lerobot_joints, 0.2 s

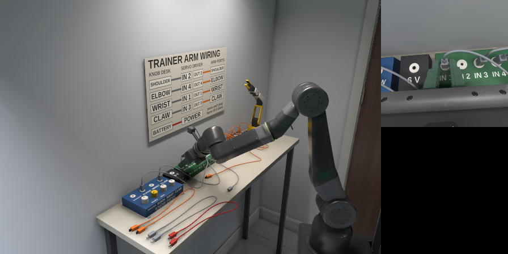R joints -11 26 92 -47 29 65, 669 -3 878, 67 -23 -71, -31 -95 1, 17. Torso joints 220. Base. Camera 247 1079 1463, 32 -89 -34, -94 -33 -1
{"j1.pos": -11.5, "j2.pos": 25.9, "j3.pos": 92.4, "j4.pos": -47.2, "j5.pos": 29.2, "j6.pos": 64.8, "grip.pos": 15, "t1.pos": 220.5, "forward.pos": 0.0, "left.pos": 0.0, "turn_left.pos": 0.0}

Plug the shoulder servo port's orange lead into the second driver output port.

{"j1.pos": -11.9, "j2.pos": 24.7, "j3.pos": 93.0, "j4.pos": -46.6, "j5.pos": 29.9, "j6.pos": 64.3, "grip.pos": 23, "t1.pos": 220.6, "forward.pos": 0.0, "left.pos": -0.1, "turn_left.pos": 0.0}
